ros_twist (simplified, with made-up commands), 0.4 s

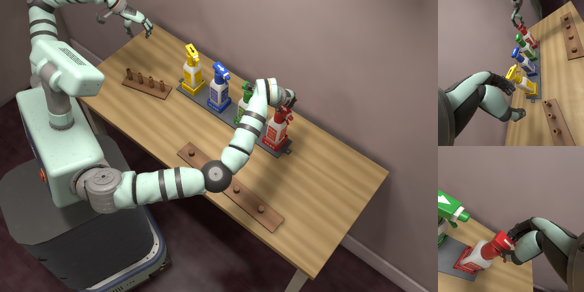R 716 -202 227, 3 0 -100, 99 10 3, 20, tips 11 23 104, 20 56 105, 4 56 105. L 422 266 308, 0 0 -100, -87 49 0, 40, tips 13 -13 104, 20 -66 105, 6 -66 105. Base. Camera 97 -831 1385, 27 45 -85, 86 -50 0

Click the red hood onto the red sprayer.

right_twist: {linear: {x: 0.002, y: -0.001, z: 0.026}, angular: {x: 0.00, y: 0.00, z: 0.00}}
right_gripper: {position: 0.005}
right_thumb: {thumb_x: 0.000, thumb_y: 0.000, thumb_z: 0.000}
right_index: {index_x: 0.000, index_y: 0.000, index_z: 0.000}
right_middle: {middle_x: 0.000, middle_y: 0.000, middle_z: 0.000}
left_twist: {linear: {x: 0.003, y: 0.000, z: -0.001}, angular: {x: 0.00, y: 0.00, z: 0.00}}
left_gripper: {position: 0.040}
left_thumb: {thumb_x: 0.000, thumb_y: 0.000, thumb_z: 0.000}
left_index: {index_x: 0.000, index_y: 0.000, index_z: 0.000}
left_middle: {middle_x: 0.000, middle_y: 0.000, middle_z: 0.000}
cmd_vel: {linear: {x: 0.000, y: 0.000}, angular: {z: 0.000}}
